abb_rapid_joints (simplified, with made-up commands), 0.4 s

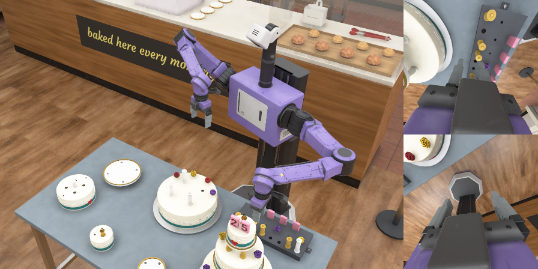R joints 150 44 58 130 -22 -93 97, 335 -129 1006, 0 0 -100, 0 -100 0, 94. L joints 105 80 76 107 -52 -109 -10, 463 399 887, 0 -1 -100, -95 -31 0, 35. Torso joints 663. Base. Camera 1371 1135 2202, -50 -61 -62, -78 63 1
T_ROB_R: MoveAbsJ [150.1,44.5,57.9,130.2,-21.8,-93.1,96.9], v10, fine, tool0;
T_ROB_R: g_MoveTo 94.0;
T_ROB_L: MoveAbsJ [105.3,79.6,75.9,106.7,-51.6,-109.1,-10.2], v10, fine, tool0;
T_ROB_L: g_MoveTo 34.6;
Set_torso [663.3];
Set_base [0.0,0.0,0.0];

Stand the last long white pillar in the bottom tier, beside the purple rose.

T_ROB_R: MoveAbsJ [150.1,44.4,57.9,130.2,-21.8,-93.1,96.9], v10, fine, tool0;
T_ROB_L: MoveAbsJ [106.6,94.8,74.5,106.3,-55.0,-110.9,-25.0], v300, fine, tool0;
Set_base [-0.1,0.0,0.0];
